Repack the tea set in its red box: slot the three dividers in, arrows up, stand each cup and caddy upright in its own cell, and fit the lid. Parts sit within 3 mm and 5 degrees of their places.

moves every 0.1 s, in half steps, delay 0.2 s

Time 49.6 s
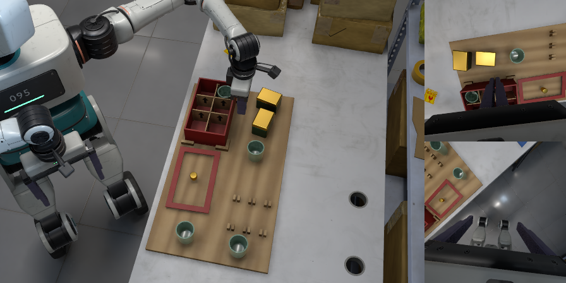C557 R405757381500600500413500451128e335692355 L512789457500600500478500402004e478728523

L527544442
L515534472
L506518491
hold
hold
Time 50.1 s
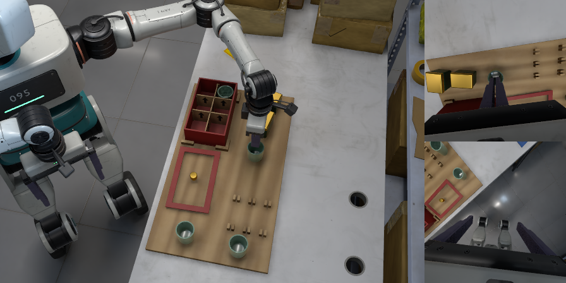C557 R405756381500600500413500451128e335692355 L520798436499600500478500402004e488729504

hold
hold
hold
L501498502
hold
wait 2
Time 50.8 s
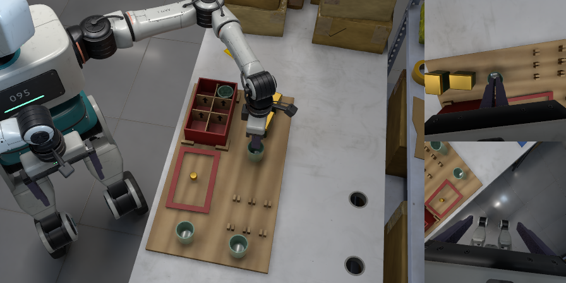C557 R405756381500600500413500451128e335692355 L520799436500600500478500402004e488729504

L500524500
L499546498
L499552498
L500542500
L500524500
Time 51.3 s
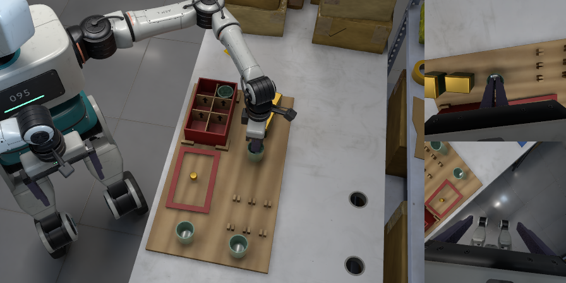C557 R405756381500600500413500451128e335692355 L520805436500600500478500402004e488730504

hold
hold
hold
hold
L500500500500500500509
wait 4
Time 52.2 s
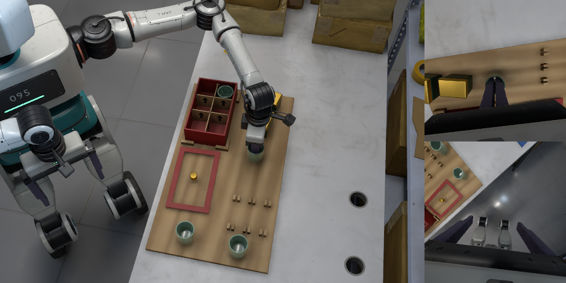C557 R405756381500600500413500451128e335692355 L520809436500600500478500402004e488730503

hold
L498496501
L496474505
L490448514
L475430537
